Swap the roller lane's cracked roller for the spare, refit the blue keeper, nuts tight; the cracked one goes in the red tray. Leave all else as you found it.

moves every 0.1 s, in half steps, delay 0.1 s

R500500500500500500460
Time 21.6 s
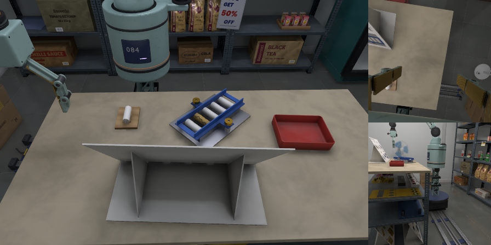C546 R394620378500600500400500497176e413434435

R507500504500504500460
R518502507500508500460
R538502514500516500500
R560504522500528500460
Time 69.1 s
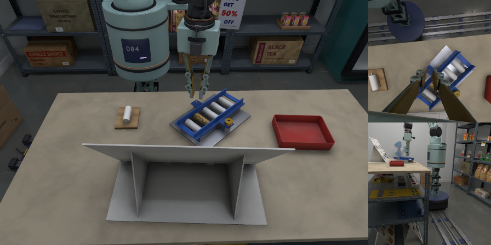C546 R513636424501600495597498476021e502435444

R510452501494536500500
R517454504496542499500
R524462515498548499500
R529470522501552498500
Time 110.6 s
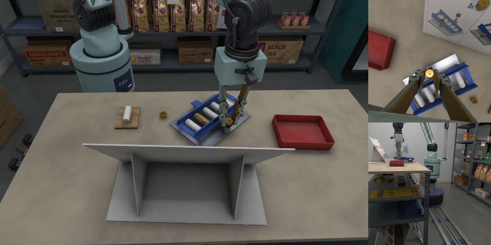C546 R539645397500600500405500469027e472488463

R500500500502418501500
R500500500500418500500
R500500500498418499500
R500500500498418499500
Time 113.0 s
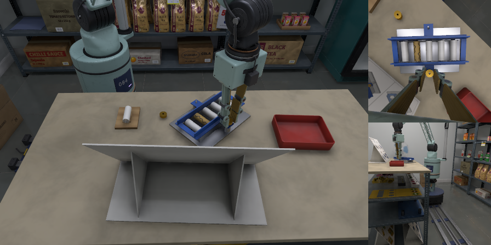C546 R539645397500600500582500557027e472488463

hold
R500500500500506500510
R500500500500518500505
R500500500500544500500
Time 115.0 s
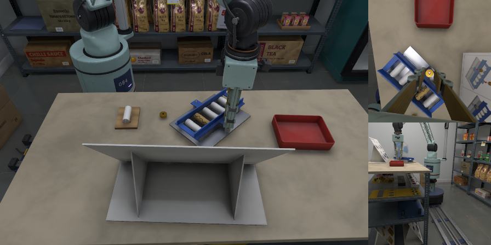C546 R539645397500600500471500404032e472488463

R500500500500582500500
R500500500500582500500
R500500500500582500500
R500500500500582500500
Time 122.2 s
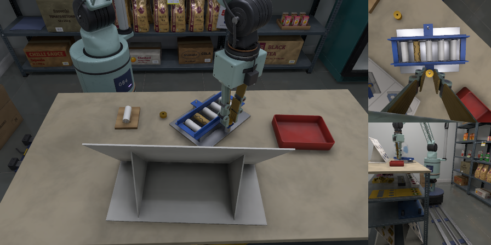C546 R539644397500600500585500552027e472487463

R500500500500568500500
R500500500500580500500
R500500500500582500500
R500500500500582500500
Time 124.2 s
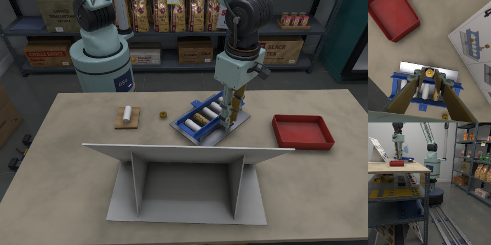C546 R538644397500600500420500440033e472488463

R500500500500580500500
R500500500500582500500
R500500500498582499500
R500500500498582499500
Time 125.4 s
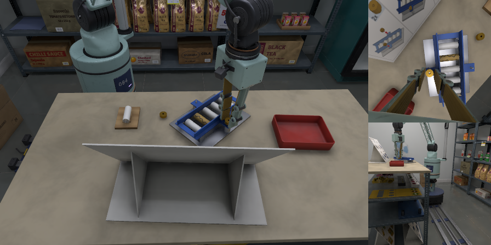C546 R539644397500600500465500594033e472488463

R500500500498582499500
R500500500498582499500
R500500500500582500500
R500500500500582500500
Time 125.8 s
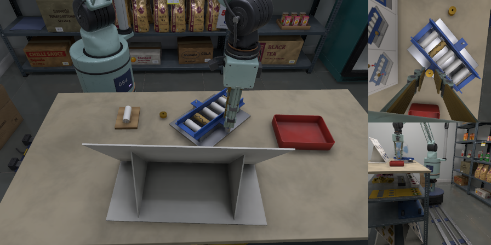C546 R539644397500600500526500597033e472488463

R500500500500572500500
R500498500500540500500
R500502500500512500500
hold
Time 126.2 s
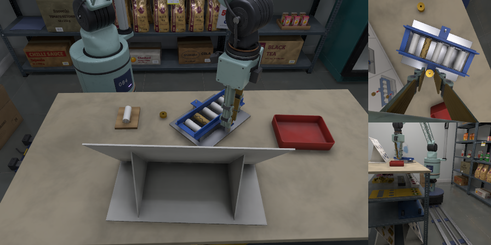C546 R539644397500600500557500582033e472488463

R500500500
R500500500500496500488
R500500500500492500500
R500500500500480500500
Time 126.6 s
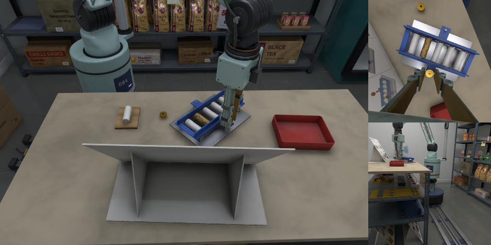C546 R539644397500600500554500584032e472488463

R500500500500452500500
R500500500500428500500
R500500500500418500500
R500500500500418500493
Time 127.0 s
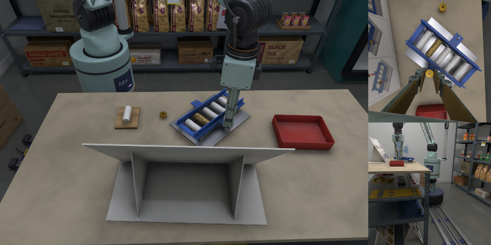C546 R539644397500600500510500599027e472488463

R500500500500418500504
R500500500500418500500
R500500500502418501500
R500500500502418501500
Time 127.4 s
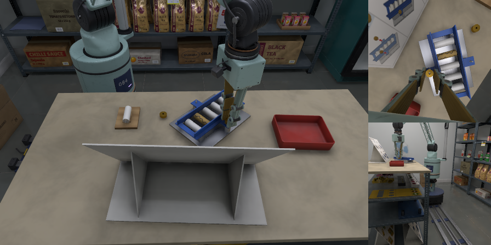C546 R539644397500600500450500587027e472488463

R500500500500418500500
R500500500500418500500
R500500500500418500500
R500500500500418500500
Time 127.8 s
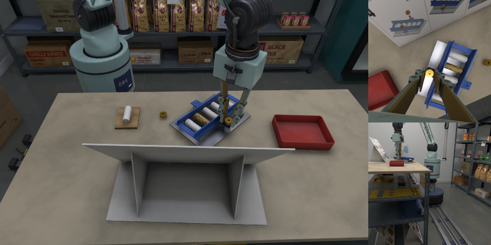C546 R539644397500600500409500542027e472488463

R500500500500418500500
R500500500500418500500
R500500500500418500500
R500500500499418502500
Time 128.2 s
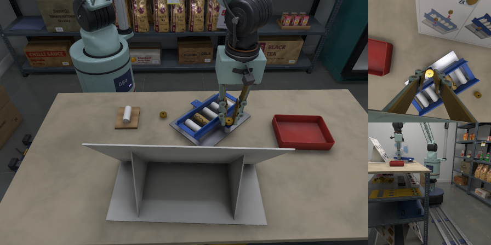C546 R539644397500600500402500481027e472488463

R500500500500418500500
R500500500500418500500
R500500500500418500500
R500500500500418500500
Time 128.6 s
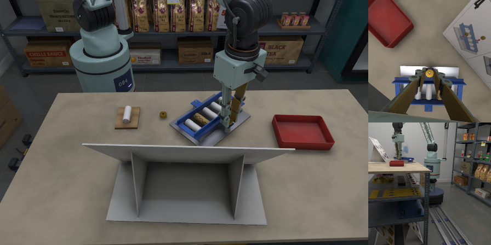C546 R539644397500600500431500428027e472488463

R500500500500418500500
R500500500499418502500
R500500500500418500500
R500500500500418500500
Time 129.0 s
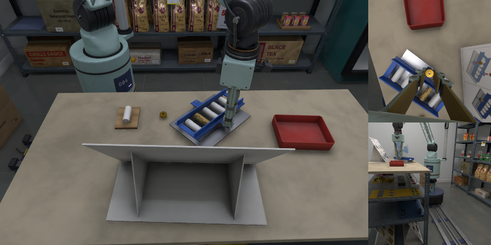C546 R539644397500600500486500401027e472488463

R500500500500418500500
R500500500500418500500
R500500500500418500500
R500500500500418500500
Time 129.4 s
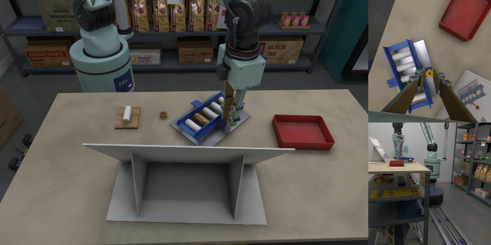C546 R539644397500600500546500411027e472488463

R500500500500418500500
R500500500500418500500
R500500500500418500500
R500500500500418500500
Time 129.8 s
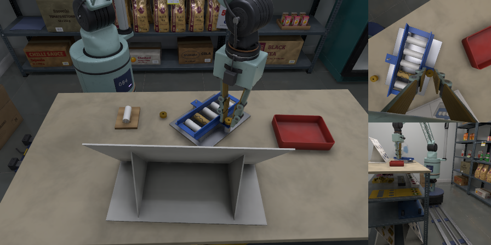C546 R539644397500600500589500455027e472488463

R500500500500418500500
R500500500500418500500
R500500500500418500500
R500500500500418500500
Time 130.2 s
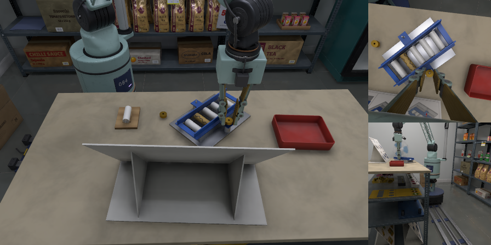C546 R539644397500600500599500515027e472488463

R500500500500418500500
R500500500500434500500
R500500500500466500500
hold
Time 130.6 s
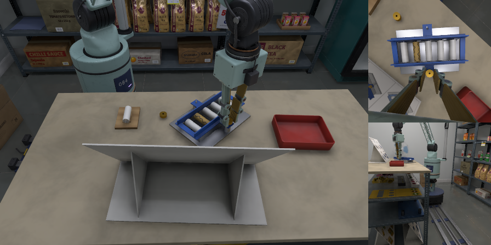C546 R539644397500600500582500557027e472488463

hold
R500500500500506500510
R500500500500518500505
R500498500500542500500
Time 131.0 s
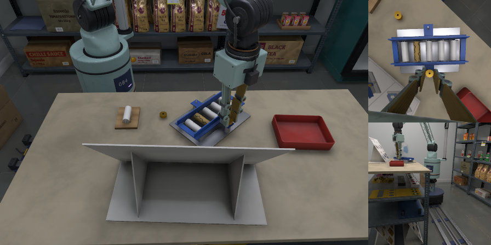C546 R539644397500600500585500553028e472488463

R500498500500566500500
R500500500500580500500
R500502500500582500500
R500500500500580500500
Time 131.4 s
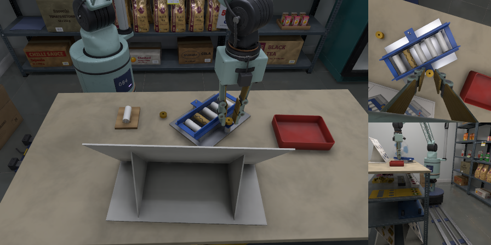C546 R539644397500600500600500501032e472488463

R500500500500580500500
R500500500500580500500
R500500500500580500500
R500500500500580500500
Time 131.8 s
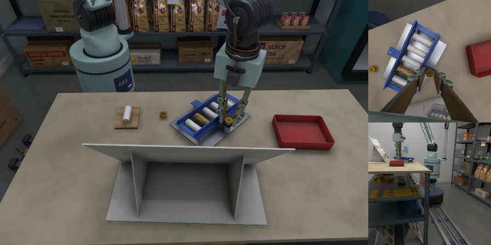C546 R539644397500600500583500444032e472488463

R500500500500580500500
R500500500500580500500
R500500500499580502500
R500500500499580502500
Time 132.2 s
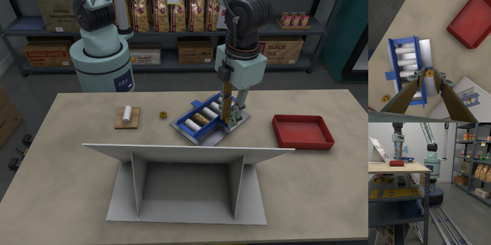C546 R538644397500600500536500407032e472488463

R500500500500580500500
R500500500500580500500
R500500500500580500500
R502500501500580500500
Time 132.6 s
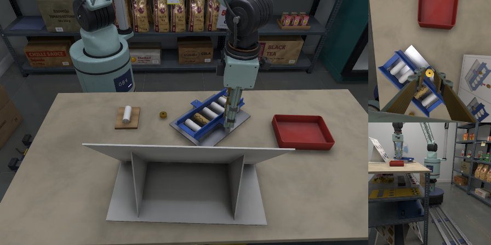C546 R539644397500600500476500403032e472488463

R500500500498580499500
R500500500500580500500
R500500500500580500500
R500500500500580500500
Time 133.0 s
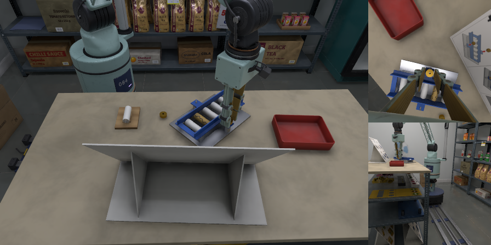C546 R539644397500600500425500434032e472488463

R500500500500580500500
R500500500500580500500
R500500500500580500500
R500500500500580500500
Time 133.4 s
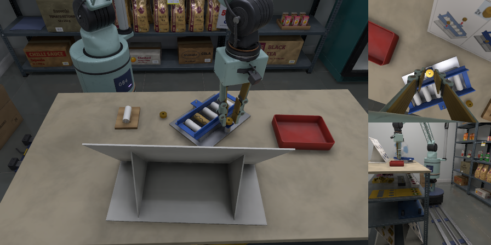C546 R539644397500600500401500489032e472488463

R500500500500576500500
R500500500500548500500
hold
hold
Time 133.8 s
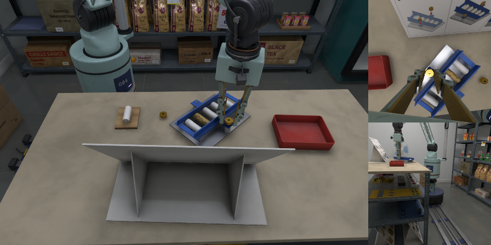C546 R539644397500600500403500526032e472488463

hold
R500500500500494500489
R500500500500484500500
R500500500500458500500
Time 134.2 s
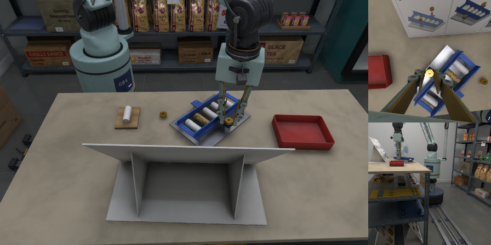C546 R539644397500600500402500520027e472488463

R500500500500432500500
R500500500500420500500
R500500500500418500494
R500500500500420500500
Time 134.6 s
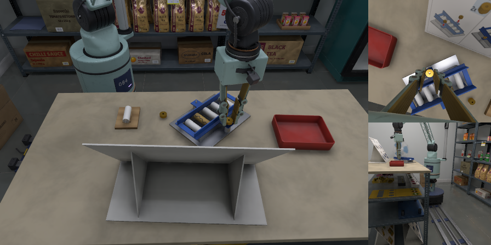C546 R539644397500600500406500465026e472488463

R500500500500420500500
R500500500500420500500
R500500500500420500500
R500500500500420500500
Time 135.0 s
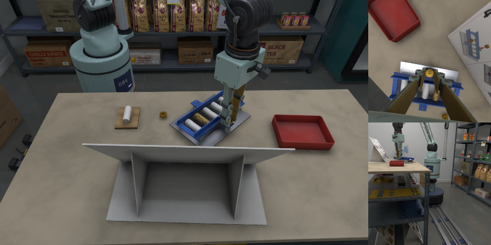C546 R539644397500600500443500418026e472487463

R500500500500420500500
R500500500500420500500
R500500500500420500500
R500500500500420500500
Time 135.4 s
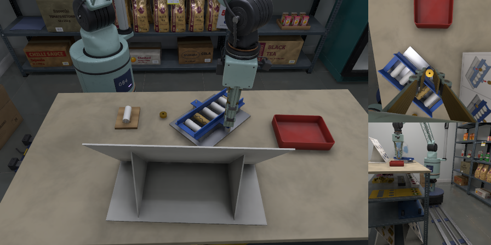C546 R538644397500600500499500400026e472487463

R500500500500420500500
R500500500500420500500
R500500500500420500500
R500500500500420500500
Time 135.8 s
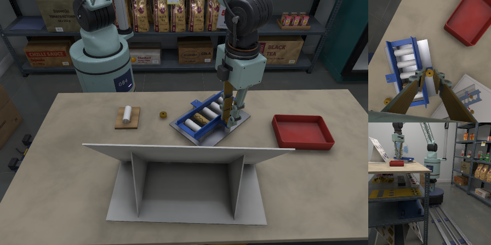C546 R539644397500600500557500418026e472487463

R500500500500420500500
R500500500500420500500
R500500500500420500500
R500500500500420500500
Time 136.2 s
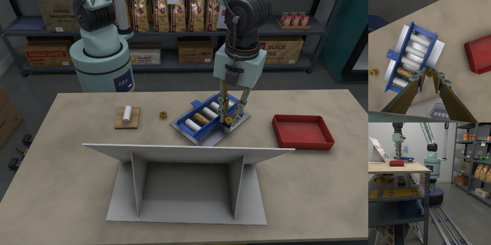C546 R539644397500600500593500465026e472487463

R500500500500420500500
R500500500500420500500
R500500500500420500500
R500500500500420500500
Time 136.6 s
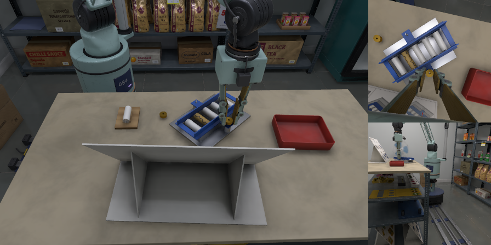C546 R539644397500600500597500524026e472488463

R500500500500424500500
R500500500500452500500
hold
hold
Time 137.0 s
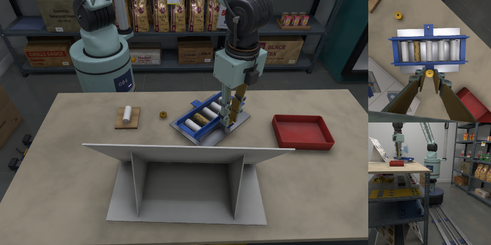C546 R539644397500600500582500557026e472488463

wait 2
R500498500
R500496500
R500496500
R500494500
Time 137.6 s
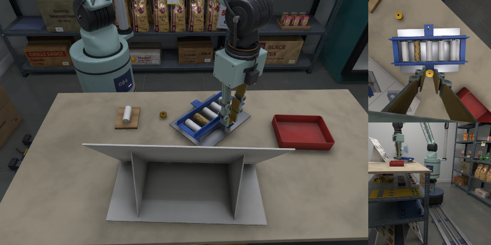C546 R539643397500600500582500557026e472487463

R500492500
R500488500
R500490500
R500492500
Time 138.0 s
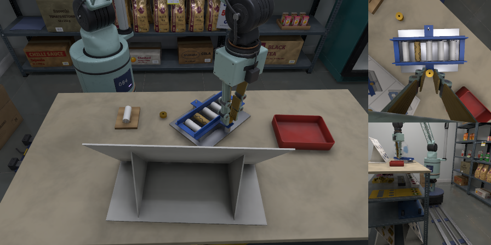C546 R539642397500600500582500557026e471487464

R500496500
hold
hold
R505492497
R511488491500504500500
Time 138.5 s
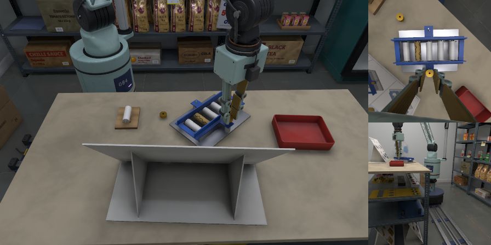C546 R539641397500600500582500557026e471486464

R521488481500522500500
R529494472500544500500
R534498469500556500500
R534502469498562499500
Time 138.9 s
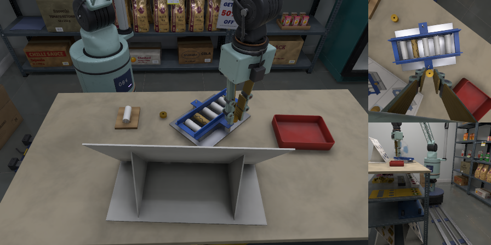C546 R543639393499600501593500537026e474490461

R533508470497564500500
R529520472497558500500
R525540477498538499500
R518558481497516497500
